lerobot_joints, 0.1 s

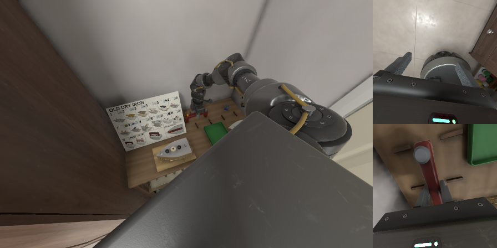R joints 72 43 -122 59 -45 9 44, 523 -494 858, 0 0 -100, -94 34 0, 26. L joints 0 4 129 38 3 -41 118, -57 451 570, 0 0 -100, 93 -36 0, 110. Torso joints 923. Base. Head -40 55. Camera 106 -47 1608, 44 -37 -82, -64 -77 0
{"right_j1.pos": 72.0, "right_j2.pos": 42.7, "right_j3.pos": -121.9, "right_j4.pos": 59.0, "right_j5.pos": -45.0, "right_j6.pos": 9.0, "right_j7.pos": 43.8, "right_grip.pos": 23, "left_j1.pos": -0.1, "left_j2.pos": 3.6, "left_j3.pos": 128.7, "left_j4.pos": 38.0, "left_j5.pos": 2.7, "left_j6.pos": -41.0, "left_j7.pos": 118.2, "left_grip.pos": 100, "t1.pos": 922.9, "forward.pos": 0.0, "left.pos": 0.0, "turn_left.pos": 0.0, "pan.pos": -40.0, "tilt.pos": 55.0}

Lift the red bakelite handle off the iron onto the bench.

{"right_j1.pos": 70.8, "right_j2.pos": 42.0, "right_j3.pos": -121.7, "right_j4.pos": 57.8, "right_j5.pos": -44.1, "right_j6.pos": 9.0, "right_j7.pos": 43.7, "right_grip.pos": 9, "left_j1.pos": -0.2, "left_j2.pos": 3.6, "left_j3.pos": 128.7, "left_j4.pos": 37.9, "left_j5.pos": 2.6, "left_j6.pos": -40.9, "left_j7.pos": 118.2, "left_grip.pos": 100, "t1.pos": 923.0, "forward.pos": 0.1, "left.pos": 0.0, "turn_left.pos": 0.0, "pan.pos": -39.9, "tilt.pos": 55.0}
